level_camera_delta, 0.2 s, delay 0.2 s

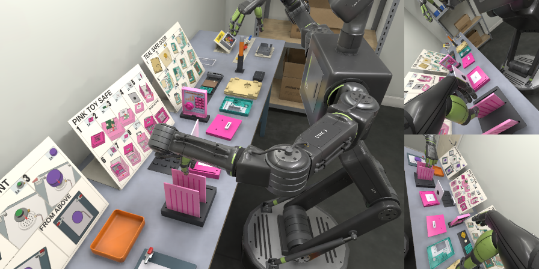R 176 497 1234, -1 100 0, -94 -1 -33, 96, tips 15 -12 123, 21 106 124, 4 106 125, -13 107 122, -28 104 102. L -48 701 686, 0 100 0, -32 0 -95, 15, tips 15 -32 124, 24 -62 125, 6 -62 125, -10 -40 66, -21 -39 59. Base. Camera 880, 0 64 77, 100 1 0

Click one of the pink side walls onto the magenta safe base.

R500500500 L500528502499500500501t500500500m500500500r500500499l500500500 B500500500
